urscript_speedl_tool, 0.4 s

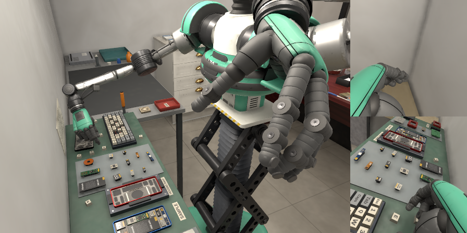R -334 575 842, 30 95 9, 30 0 -96, 25, tips 15 18 124, 15 73 126, 6 44 75, -10 40 66, -21 39 60. L 52 126 205, -65 68 -34, -42 5 91, 96, tips 15 12 123, 21 -106 124, 4 -106 125, -13 -107 122, -28 -104 102. Base. Camera 626, -1 49 87, 100 2 0

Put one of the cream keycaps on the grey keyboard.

speedl(in_tool([0.003, 0.002, 0.009, -0.01, 0.00, 0.02]), a=5) # right
rq_move(221) # right
set_thumb([0.001, 0.012, -0.001]) # right
set_index([0.002, -0.010, -0.001]) # right
set_middle([0.000, 0.002, -0.004]) # right
set_ring([0.000, 0.000, -0.003]) # right
set_little([0.000, 0.000, -0.002]) # right
speedl(in_tool([0.000, 0.000, 0.000, 0.00, 0.00, 0.00]), a=5) # left
rq_move(0) # left
set_thumb([0.000, 0.000, 0.000]) # left
set_index([0.000, 0.000, 0.000]) # left
set_middle([0.000, 0.000, 0.000]) # left
set_ring([0.000, 0.000, 0.000]) # left
set_little([0.000, 0.000, 0.000]) # left
set_base([0.000, 0.000, 0.000])
